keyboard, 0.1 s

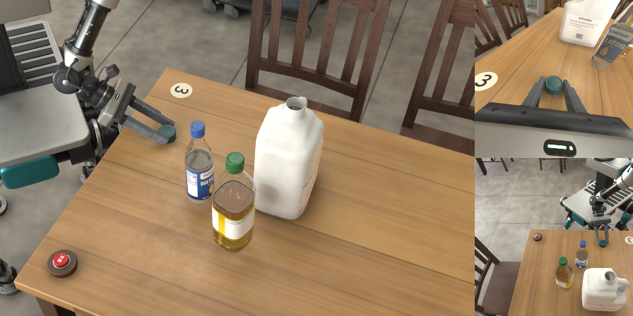R -159 1186 1098, 84 52 -16, -19 0 -98, 47. Camera 1205, 1 76 65, 100 -2 0

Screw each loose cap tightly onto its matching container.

> d5 r12 s4 e1 x10
